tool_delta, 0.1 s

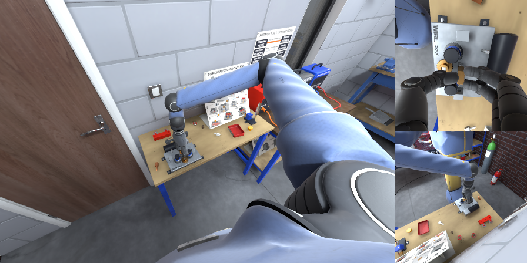R -100 733 534, 1 100 1, -48 -1 88, 8, tips 0 -16 158, 15 14 159, -15 14 160. Base. Camera 812, 0 72 69, 100 0 0

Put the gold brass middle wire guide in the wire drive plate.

R501499506500500501492t500512493i500490494m500489494 B500500500
